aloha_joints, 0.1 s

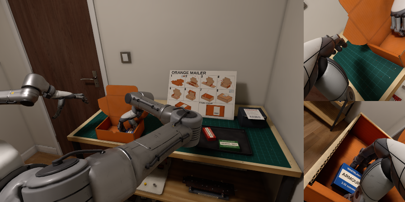R joints 71 41 -65 87 102 -60 -39, 678 -44 871, 0 0 -100, -2 100 0, 55, tips 12 13 134, 25 84 135, 7 85 135, -11 85 132. L joints 66 78 -60 132 59 -62 56, 606 233 1015, 7 -1 -100, -93 36 -7, 104, tips 6 39 115, 25 -142 112, 6 -143 112, -12 -143 109. Torso joints 664. Base. Camera -43 -444 1419, 86 30 -41, 29 -95 -7
[1.144, 1.359, -1.052, 2.299, 1.032, -1.088, 0.973, 1.00, 0.006, 0.039, 0.115, 0.025, -0.142, 0.112, 0.006, -0.143, 0.112, -0.012, -0.143, 0.109, 1.241, 0.707, -1.135, 1.510, 1.782, -1.051, -0.678, 0.53, 0.012, 0.013, 0.134, 0.025, 0.084, 0.135, 0.007, 0.085, 0.135, -0.011, 0.085, 0.132, 0.664, 0.000, 0.000, 0.000]

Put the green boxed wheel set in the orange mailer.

[1.144, 1.359, -1.052, 2.299, 1.032, -1.088, 0.973, 1.00, 0.006, 0.039, 0.114, 0.025, -0.142, 0.112, 0.006, -0.143, 0.112, -0.012, -0.144, 0.108, 1.241, 0.707, -1.135, 1.511, 1.782, -1.051, -0.678, 0.53, 0.013, 0.015, 0.134, 0.025, 0.085, 0.135, 0.007, 0.085, 0.135, -0.011, 0.086, 0.132, 0.664, 0.000, 0.000, 0.000]
